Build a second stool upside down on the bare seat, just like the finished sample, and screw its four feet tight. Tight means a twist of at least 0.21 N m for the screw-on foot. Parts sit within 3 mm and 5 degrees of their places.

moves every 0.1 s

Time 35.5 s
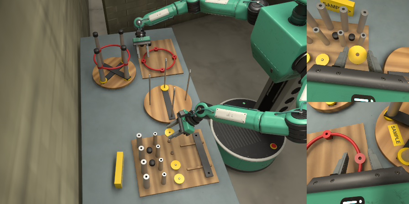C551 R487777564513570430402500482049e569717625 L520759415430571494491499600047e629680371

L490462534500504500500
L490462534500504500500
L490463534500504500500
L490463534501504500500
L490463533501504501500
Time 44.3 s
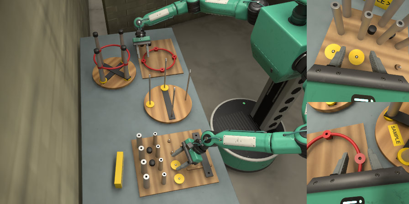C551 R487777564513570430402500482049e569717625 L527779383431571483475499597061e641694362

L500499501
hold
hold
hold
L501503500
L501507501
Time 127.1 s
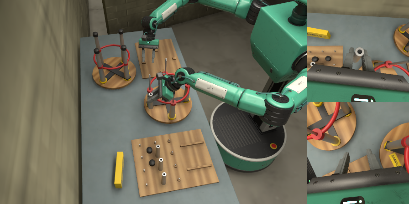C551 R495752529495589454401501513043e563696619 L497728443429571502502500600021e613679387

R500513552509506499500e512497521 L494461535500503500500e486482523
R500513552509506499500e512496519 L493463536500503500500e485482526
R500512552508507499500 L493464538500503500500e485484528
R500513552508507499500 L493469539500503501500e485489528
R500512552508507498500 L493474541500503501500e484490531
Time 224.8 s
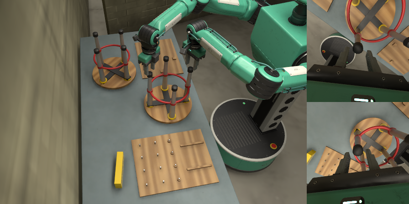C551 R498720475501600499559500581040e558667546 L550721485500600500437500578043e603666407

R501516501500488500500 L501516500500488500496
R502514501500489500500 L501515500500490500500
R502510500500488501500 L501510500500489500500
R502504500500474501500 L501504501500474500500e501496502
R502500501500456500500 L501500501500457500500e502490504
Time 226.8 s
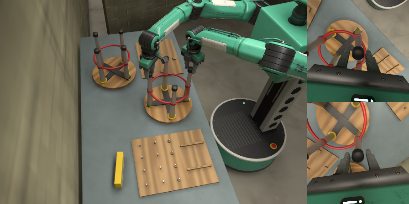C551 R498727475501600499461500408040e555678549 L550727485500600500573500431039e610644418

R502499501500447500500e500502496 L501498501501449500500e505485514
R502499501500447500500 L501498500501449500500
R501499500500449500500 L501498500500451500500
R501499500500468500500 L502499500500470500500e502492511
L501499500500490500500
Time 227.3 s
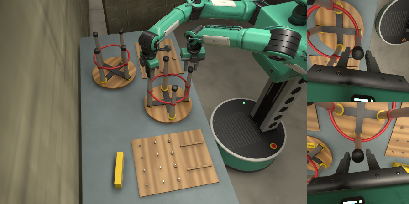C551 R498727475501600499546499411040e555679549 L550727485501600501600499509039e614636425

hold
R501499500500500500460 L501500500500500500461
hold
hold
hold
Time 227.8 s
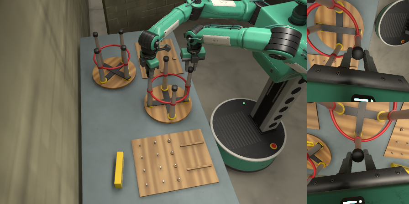C551 R498727475501600500547499412029e555679549 L550727485501600501599499510029e614636425

R502499501500504500500 L501499500500504501500
R502499501500523500500 L501499500500523501500
R502499500500544500500 L501500500500544501500e492518486
R502499500500554500500 L501500500500553501500
R502499500500555500500 L501500500500555501500e490521485
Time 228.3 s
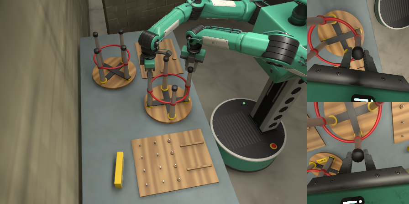C551 R498727475501600499493499400028e555678549 L551727485501600500590500457029e611641420

R502499500500554500500 L500500500500555500500
R502499501500555500500 L500500500500555500500e491521488
R502499500500555500500 L500500500500555501500
R502499500500554500500e502496495 L500500500500555501500e493520490
R502499500500554500500 L500500500500555500500
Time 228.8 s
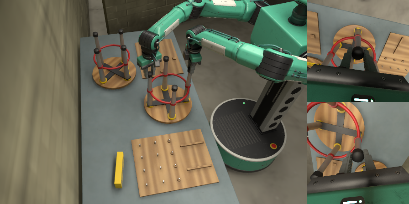C551 R498727475500600499411500455028e555676549 L551727484500600500509500400029e608651413

R502499500501555500500 L500501501500555500500e493519493
R502499500501554500500 L500501501500554500500
R502499500500554500500 L500501501500555500500e494517494
R502499500500554500500 L500501501500555500500
R502499500500554500500 L500501501500555500500e494517496
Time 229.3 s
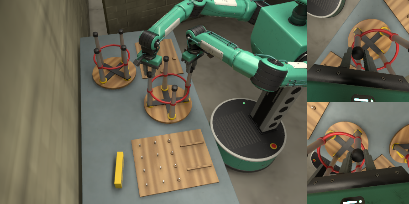C551 R498727475500600499416501554028e556674549 L550727484500600500418500442029e605660409

R501499500500555500500 L501501502501555500500
R501499500500555500500 L501501502501555500500e495516497
R501499500500555500500 L501501502500556500500
R501499500500554500500 L501501502500555500500e495515498
R501499500500554500500 L501501502500555500500
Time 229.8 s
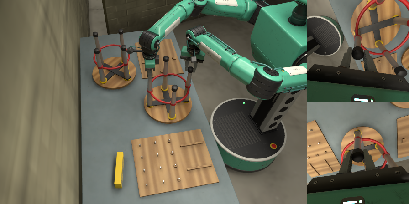C551 R498727475500600499505501600028e557672548 L550727484500600500409500542029e603667407

R501499501500554500500 L502501502500555500500e496513499
R501499501500554500500 L502501502500555499500
R501499501500555500500e503497492 L502502502500555499500e495512500
R501499501500555500500 L502502501500555500500
R501499501500554500500 L502502501500555500500e497514498
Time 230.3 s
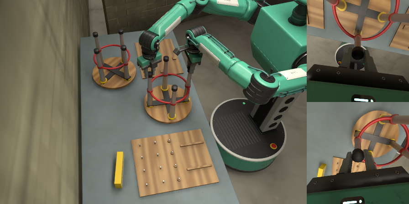C551 R498727475500600499588500547028e558669547 L550727484500600501489499599029e602673406

R501499501500555500500 L502502501500556499500
R501499501500551500500 L502502501500551499500e497509501
R501499501500532500500 L502502500500532500500
L502502500500511500500
hold
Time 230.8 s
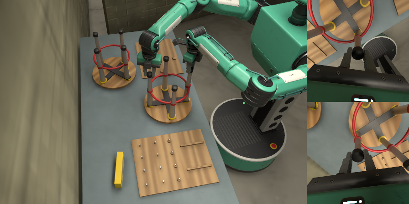C551 R498727475500600499598500479028e558667546 L550727485500600501556499583029e601676406

hold
R501499501500500500510 L502502500500500500510
hold
hold
hold
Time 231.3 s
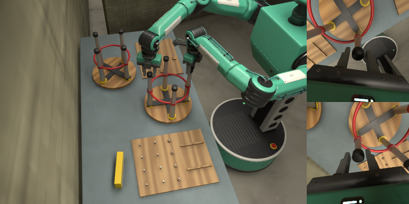C551 R498727475500600499598500478038e558667546 L550728484500600501556499583039e601676406

R502499500500487500500 L502498501500488500500
R502499500500465500500 L502498501500466500500
R502500501500451500500 L501499500500451500500e501493502
R501499501500446500500 L501499500500446500500
R501499501500446500500 L501498500500446500500e501491503
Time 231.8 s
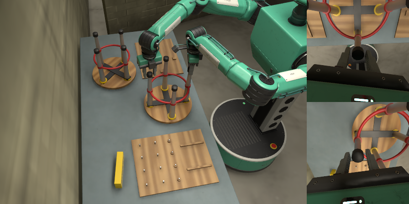C551 R498727475500600499591500542038e558669547 L550728484500600501495499600039e602674406

R502499500500445500500 L501499500500446500500
R502500501500445500500 L501499500500446500500e501491503
R501499501500446500500 L501499501500446500500
R501499501499446501500 L501499501500446500500e501490504
R501499500499445500500 L501499500500446500500
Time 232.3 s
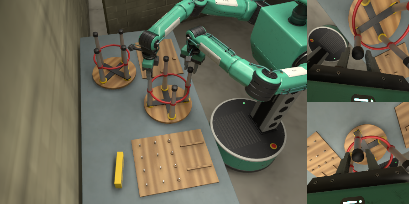C551 R498727475500600499509501600038e556672548 L550728485500600501412500547039e603668407

R502499500500445500500 L501499500500445500500e502489504
R502500500500445501500 L501499500500445500500
R502499501500446500500 L501499500500446500500e502489505
R501499501500446500500 L501499500500446500500
R501499500500446500500 L501498500500446500500e503488506
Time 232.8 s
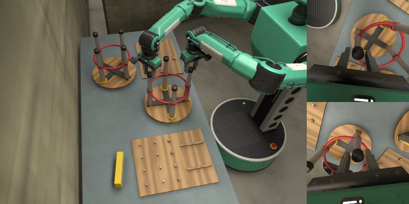C551 R498727475500600499419501558038e556674549 L550728485500600500415500448039e605661409

R502500500500445500500 L501499500500446500500
R502499500499445500500e500504496 L501499501500446500500e503487507
R501499501499446500500 L501499500500446500500
R502498501500446500500 L501498500501446500500e503486508
R502499500500445500500 L501499500501446500500
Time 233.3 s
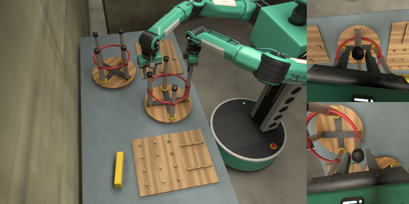C551 R498727475500600499409500459038e555676549 L550728485500600501502501400039e607652413

R501499500500445500500 L501499500500446500500e504485511
R501500501500445500500 L501499500500446500500
R502499501500446500500 L501498501500446500500e504485512
R501499500500446500500 L502498500500446500500
R501499500500446500500 L501499500500446500500e505484515
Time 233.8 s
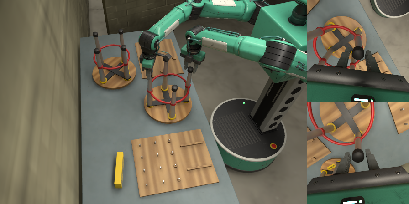C551 R498727475501600499489499401038e555678549 L550727485501600500587500450039e611643419

R502500500500445500500 L501499500500446500500
R502499501500458500500 L501498501500458501500
R501499501500480500500 L501499501500480501500
hold
L501499499500500500500
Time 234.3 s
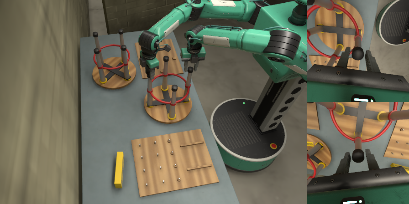C551 R498727475501600499547499412038e555679549 L550728485500600501600500507039e613637424

R502499500500500500461 L501499499500500500461
hold
L501499500
hold
R501499500500513501500 L501499500500513500500e497505498
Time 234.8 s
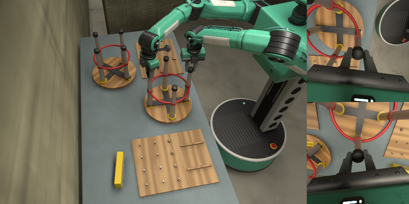C551 R498727475501600499547499412028e555679549 L550728485500600501600500507029e613638423

R501499500500535501500 L501499500500535500500
R502499500500550500500 L501499500500550500500e491520486
R502499500500554500500 L501500500500554500500
R502499501500554500500 L501500500500554500500e491521487
R502499501500554500500 L501500500500554500500
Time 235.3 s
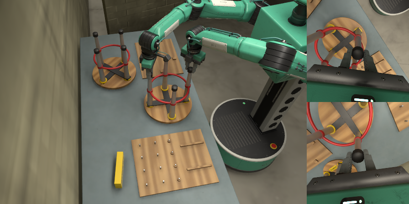C551 R498727475501600499463499407028e555678549 L550727485500600501570500429029e610646417

R502499501500555500500e502496495 L501500500500555500500e492520489
R502499501500555500500 L500500500500555500500
R502499501500555500500 L500500500500554500500e492519492
R502499501501555500500 L500500500500554500500
R502499501500555500500 L500500500500555501500e493518494
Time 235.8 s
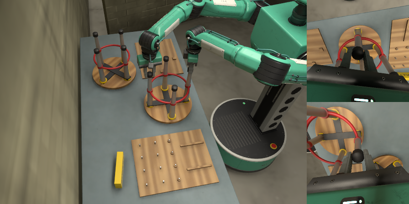C551 R498727475500600499401500485028e555675549 L551727484501600501474501403029e606655411

R502499501500554500500 L500500501500555501500
R502499501500554500500 L501501501500555500500e494517496
R502499501500554500500 L501501501500554500500
R502499501500555499500 L501501501500554500500e495516496
R502499501500555499500 L501501501500555500500
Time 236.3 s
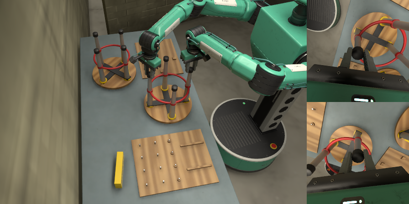C551 R498727475500600499437501578028e556674549 L550727484501600501404501474029e604663408

R502499501500554500500 L501501501500554500500e495515498
R502499501500555500500 L501501501500555500500
R502499501500555499500 L501501501500555500500e496514498
R502499500500555499500 L501501501500555500500
R502498500500555500500 L502501501500555500500e497513498
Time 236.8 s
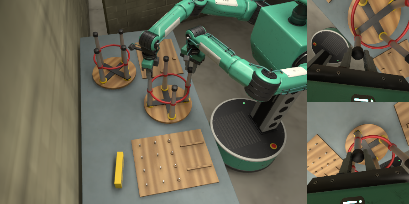C551 R498727475500600499535501594028e557672548 L550727484500600500429500570029e602670407

R502498500500554500500 L502501501501554500500
R502498501500554500500e503496493 L502501501500555500500e496513499
R502498501500555500500 L502501501500555500500
R502498501500555500500 L502501501500554500500e497511500
R502498500500554500500 L502501501500554499500
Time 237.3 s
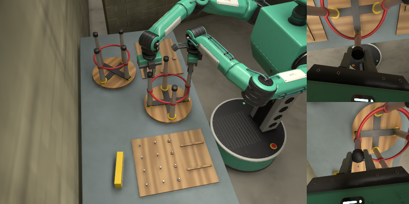C551 R498727475500600499599500517028e558668547 L550727484500600500524500597029e601675406

R502498500500542500500 L502501501500543499500
R501498500500520500500 L502501500500520500500
L502501500500505500500
Le499499502
hold
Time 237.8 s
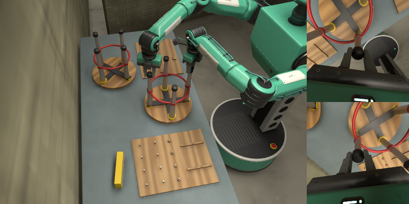C551 R498728475500600500598499478028e558668546 L550727485500600501559499581029e601677406

hold
R501498500500500500511 L502501500500500500510
hold
hold
R502499501
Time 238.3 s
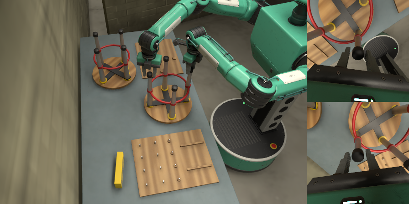C551 R498727474500600500598499478039e558668546 L550728484500600501559499581039e601677406

R502500501500487500500 L501499501500487500500
R502499501500465500500 L501499501500465500500e500496502
R501500501500451500500 L501499501500450500500
R501499501500446500500 L501499501500446500500e501492502
R501499501500445500500 L501499500500446500500
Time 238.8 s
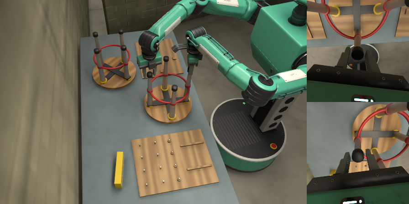C551 R498727475500600500590500543039e558669547 L550728485500600501497499600039e601674406

R502499501499446500500 L501499500500446500500e501491503
R502500501500446500500 L502499500500445500500
R501499501500446501500 L501498500500445500500e502491502
R501499500500445500500 L501499500500446500500
R501499500500445500500 L501499500500446500500e501490504
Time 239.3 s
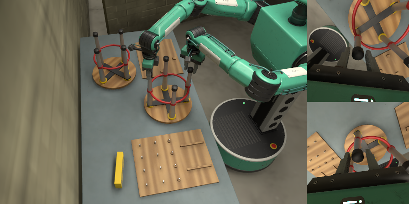C551 R498727475500600500509500600039e556672548 L550728484500600501412500548039e603669407

R502500500499446500500 L501499500500446500500
R502499501499445500500 L501499501500445500500e502489505
R502499500500445500500 L501499501500445500500
R501499500500446501500 L501498500500445500500e502488505
R502499500500445500500 L501499499500445500500
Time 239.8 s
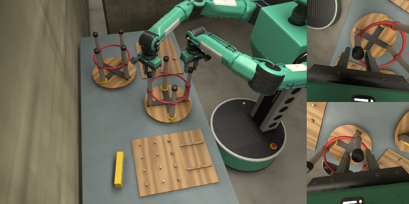C551 R498727475500600499419501558039e556675549 L550728485500600501414500449039e605661409

R502500501500446500500 L501499500500446500500e503488506
R501500500500446500500 L501499501500446500500
R501499501500445500500e500503496 L501498501500445500500e504486508
R502498501500445500500 L501499500500446500500
R502498501500445500500 L502499500500445500500e504486508
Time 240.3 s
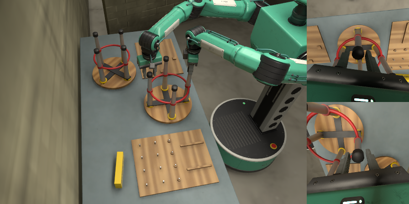C551 R498727475500600499409500459039e555676549 L550728485500600500500500400039e607653412

R501499500500445500500 L501499500501445500500
R501499500499446500500 L501498500500446500500e504485510
R501500500500446500500 L501499500500446500500
R502500501500445500500 L501499501500445501500e505484514
R502499500500446500500 L501499500500446500500
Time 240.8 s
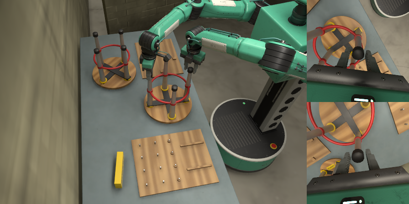C551 R498728475500600499489499401039e555678549 L550728484500600500587500450039e610644418

R501498501500446500500 L501498501500446500500e505484516
R501499500500458500500 L501498500500458500500
R502500500500480500500 L502499500500480500500
R501499500500495500500
R501499500 L501499500
